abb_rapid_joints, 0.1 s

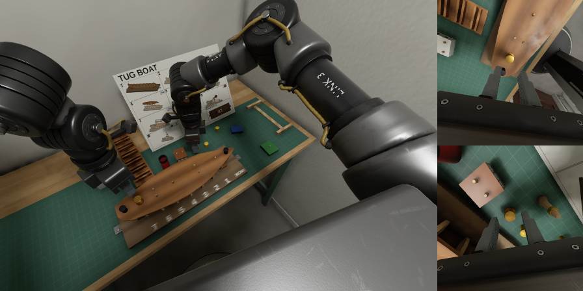R joints 100 3 -127 82 -55 15 -85, 562 -85 42, 0 0 -100, 97 -25 0, 40. L joints 116 18 -106 133 -67 13 -36, 381 124 186, 0 -1 -100, -86 -51 1, 31. Torso joints 711. Base. Camera 121 -25 600, 58 -20 -79, -33 -94 0
T_ROB_R: MoveAbsJ [100.5,3.1,-127.5,82.2,-54.9,15.2,-85.4], vmax, fine, tool0;
T_ROB_R: g_MoveTo 40.0;
T_ROB_L: MoveAbsJ [115.7,18.1,-106.1,132.5,-67.5,12.9,-36.1], vmax, fine, tool0;
T_ROB_L: g_MoveTo 30.6;
Set_torso [711.3];
Set_base [0.0,0.0,0.0];

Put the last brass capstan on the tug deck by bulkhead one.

T_ROB_R: MoveAbsJ [98.9,2.7,-128.0,81.0,-54.2,14.4,-85.9], vmax, fine, tool0;
Set_base [0.1,0.0,0.0];
